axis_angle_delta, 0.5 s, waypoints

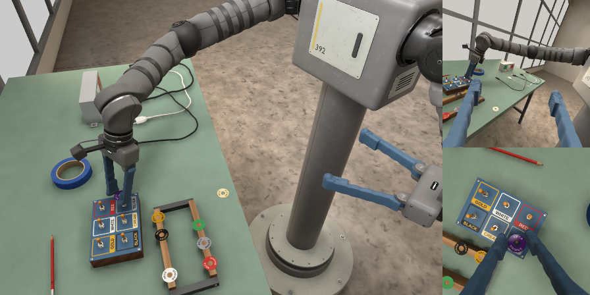R 725 -91 88, 25 7 -97, 28 -96 0, 33. L 362 267 309, 23 -97 -7, -96 -24 12, 124. Camera 795 485 736, -41 -60 -69, -83 56 0

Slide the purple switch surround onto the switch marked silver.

right position: 0.0 0.1 -3.2; gripper: 3.0
left position: 0.0 0.0 0.0
